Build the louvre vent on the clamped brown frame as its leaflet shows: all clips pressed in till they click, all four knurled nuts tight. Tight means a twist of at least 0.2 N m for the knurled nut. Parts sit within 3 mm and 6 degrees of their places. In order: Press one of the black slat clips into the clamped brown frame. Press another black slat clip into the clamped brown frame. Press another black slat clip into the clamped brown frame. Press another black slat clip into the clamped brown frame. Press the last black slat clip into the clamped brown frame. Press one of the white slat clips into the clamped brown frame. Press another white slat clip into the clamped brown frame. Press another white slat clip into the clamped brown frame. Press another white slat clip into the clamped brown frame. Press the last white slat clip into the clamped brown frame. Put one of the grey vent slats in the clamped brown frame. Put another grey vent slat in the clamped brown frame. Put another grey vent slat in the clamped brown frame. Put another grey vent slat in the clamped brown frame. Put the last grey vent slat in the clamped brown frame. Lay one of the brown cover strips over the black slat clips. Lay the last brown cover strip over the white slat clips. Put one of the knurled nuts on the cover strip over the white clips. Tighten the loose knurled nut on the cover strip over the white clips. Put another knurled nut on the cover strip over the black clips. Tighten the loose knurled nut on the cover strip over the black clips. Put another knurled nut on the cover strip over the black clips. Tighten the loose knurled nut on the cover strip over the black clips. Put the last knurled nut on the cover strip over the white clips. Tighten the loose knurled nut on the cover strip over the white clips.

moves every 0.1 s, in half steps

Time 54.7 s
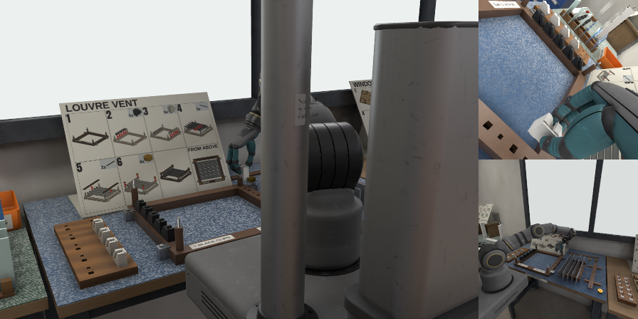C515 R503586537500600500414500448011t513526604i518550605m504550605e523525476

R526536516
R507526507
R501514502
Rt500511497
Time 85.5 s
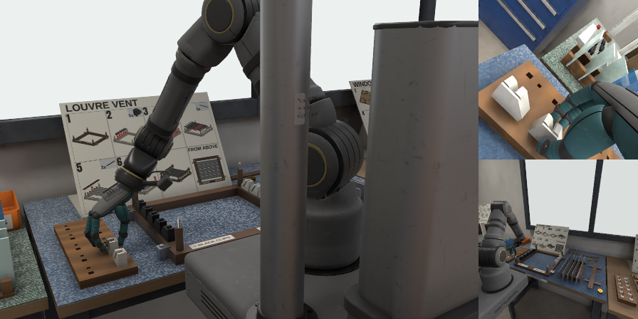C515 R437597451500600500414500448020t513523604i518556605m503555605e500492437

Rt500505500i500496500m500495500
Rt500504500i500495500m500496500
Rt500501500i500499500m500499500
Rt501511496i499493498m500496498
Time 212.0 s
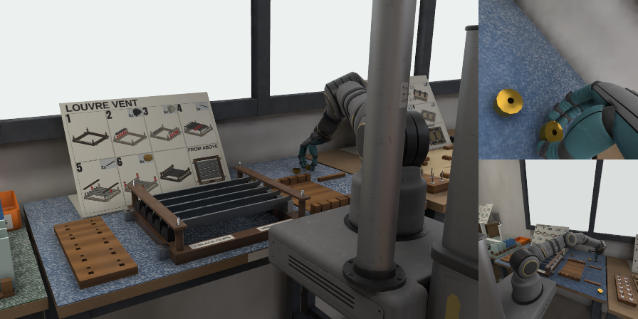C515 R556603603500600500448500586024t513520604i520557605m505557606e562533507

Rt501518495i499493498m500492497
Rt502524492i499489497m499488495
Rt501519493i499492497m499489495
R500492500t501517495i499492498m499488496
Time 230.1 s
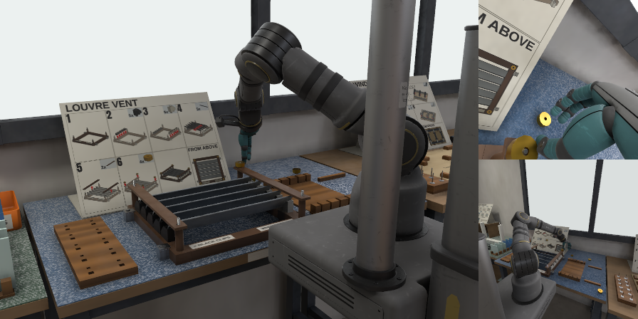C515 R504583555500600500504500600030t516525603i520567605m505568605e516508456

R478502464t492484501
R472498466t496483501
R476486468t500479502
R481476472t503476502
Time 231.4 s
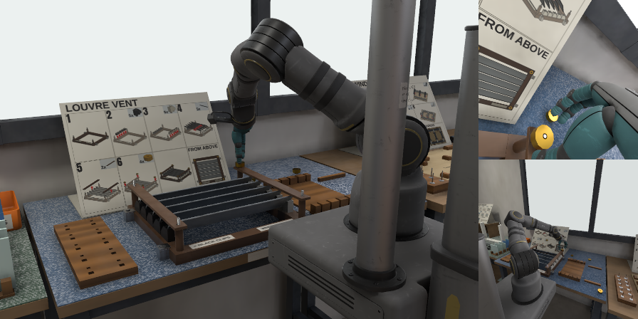C515 R500580547500600500503500600045t512510604i520568606m505567605e515506449

Rt500483500i495517499m500471466
Rt501484498i495514497m500481467
Rt500490498m501492478
Rm501498489
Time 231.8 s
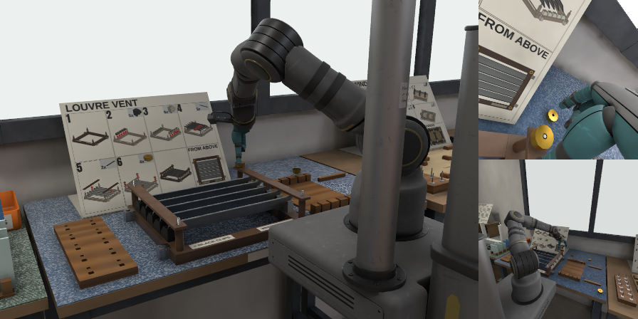C515 R500580548500600500503500600059t513491604i514588604m505537569e515506449

Rm500499494
hold
R501500502500494500500t500505501i499495501
R501502502500482500500t500509500i499490499
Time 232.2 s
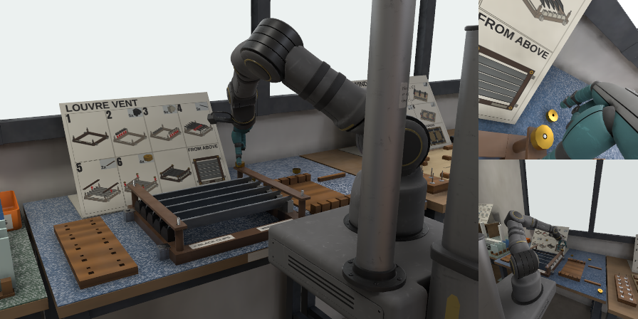C515 R500580548500600500503500600059t512490603i513588604m505536563e516506449

R503506501498464501500t501512495i500486492
R504510499498444501500t500513489i500486487
R504514499498428501500t500511488i500490489
R503512498500418500500t500510491i500497494
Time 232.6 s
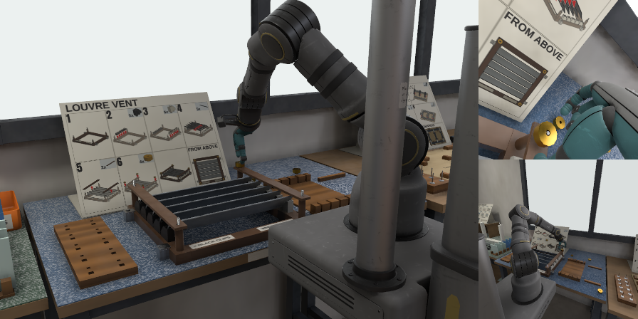C515 R500582547500600499477501597033t513507595i513569593m505536563e526497457

R502506499501422502500t500504495i500497498e610454580
R500500500502434503500t500503498
R500506500502454503500t500502500i500499500
R501518502501474502500t500505499i500497499m500500498
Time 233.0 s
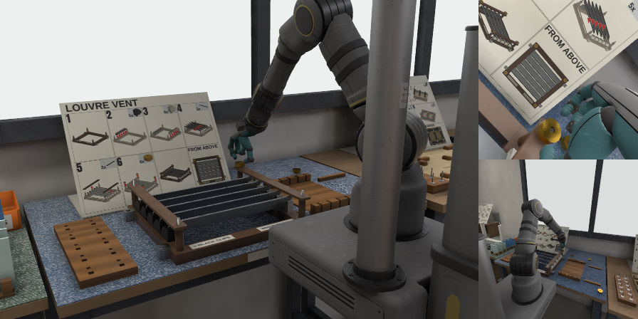C515 R500584547500600500441500581026t513512591i513567591m505536563e541491468

R501522502t501504500i501495500m500501500
Rt501503500
Rt501502500i501496500m500500501
Ri500495500
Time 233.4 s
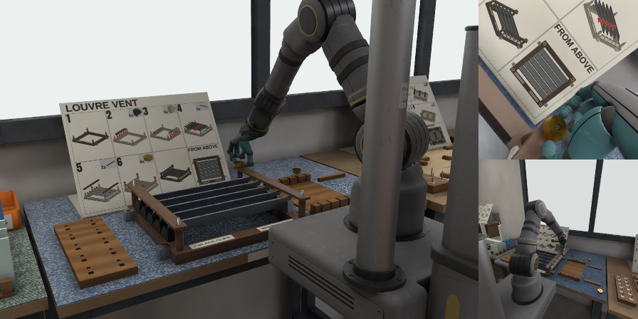C515 R500586547500600500438500578020t514516590i514562591m505537563e542492471

Rt500501500i500495500
Rt500502500i500496500
Rt500504500i500501500
Rt500504500i500501500
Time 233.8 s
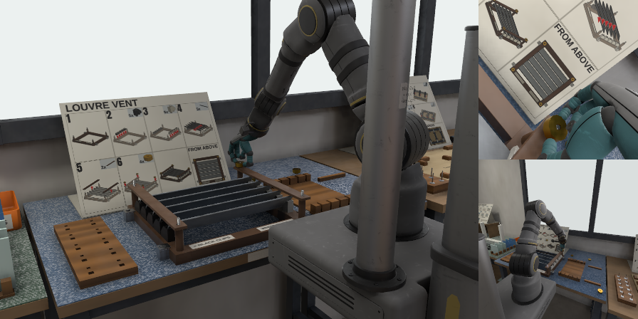C515 R500586547500600500438500578016t514519590i514558591m505536563e542492471

Rt501504500
Rt501503500
Rt501503500
R500500500t500505498i501493498m500500499
Rt500511495i502487494m500500497
Rt501517492i503482491
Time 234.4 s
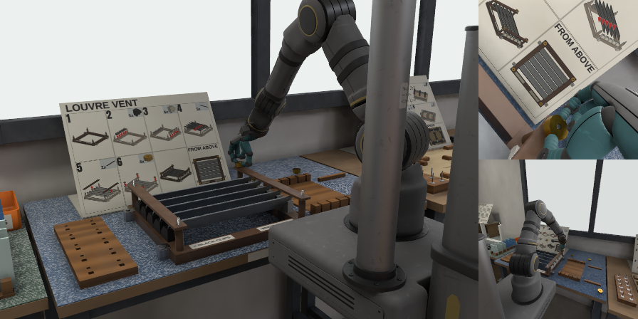C515 R501587547500600500438500578011t514523590i514557591m505536561e542492471

R500500500500514500500m500500497
R500502500500540500500t502518492m501500497
R500504500500566500500
R503504501500582500500m500500497
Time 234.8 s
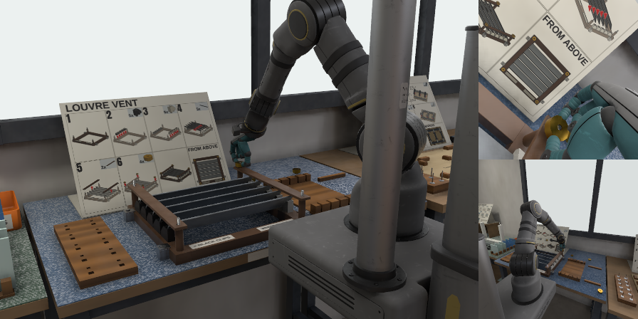C515 R500587547500600499457501590011t512523590i514558591m506536557e537493467

R503502501500588500500i504482491
R504502502500590500500
R501500502502590499500i501482492m500500498
R496500501503588498500
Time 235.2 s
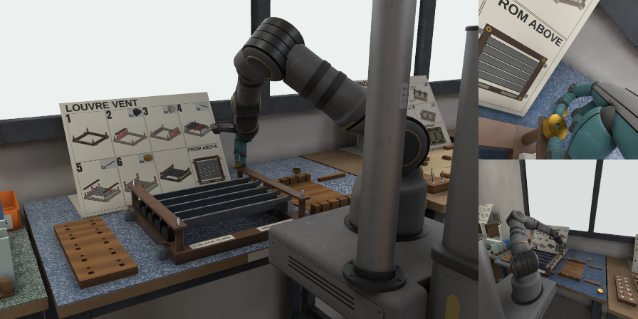C515 R500586547499600499504501600010t509524590i519557591m505537555e516506452

R498500501503574498500t508518491m500500498
R503500501502550499500
hold
Rt510519490m500501499
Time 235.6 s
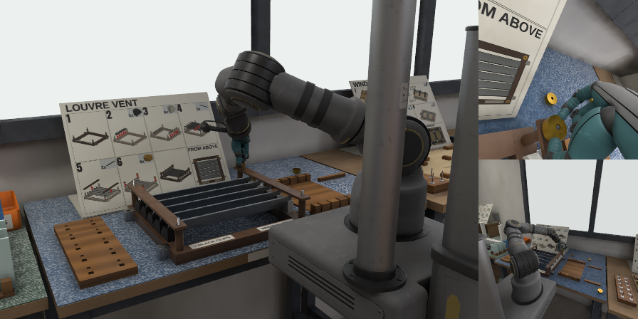C515 R501586547500600500531500595010t509523591i515556591m505537553e508519446

hold
hold
R498500501500534500500e482546502
R498500501500562500500
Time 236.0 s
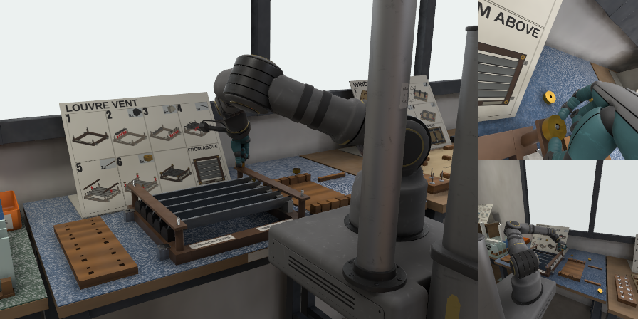C515 R501586547500600499538501592011t509524591i516557591m505537553e507521446

R498500501502562499500
hold
R501502502500518500500t511519489i502483491
R503502501
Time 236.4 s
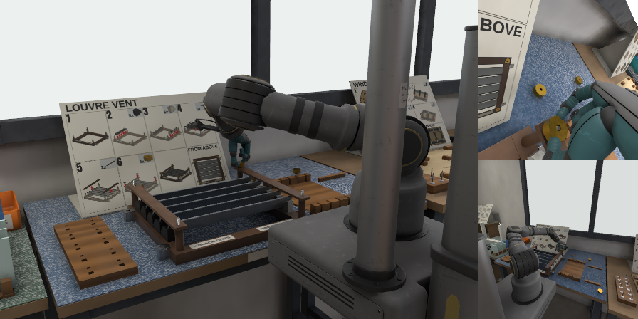C515 R500586547500600500557500582011t511523591i517557592m505537553e505529448

hold
hold
R499502503500522500500
R499502503500540500500
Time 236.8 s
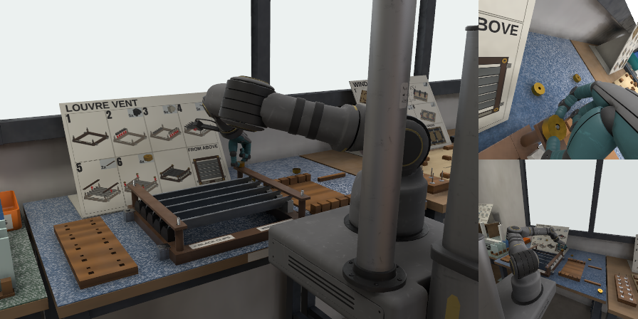C515 R500586547500600500561500579011t511523591i519557592m505537553e505529448

R499502503500540500500
Rt511519489i499482490
hold
hold
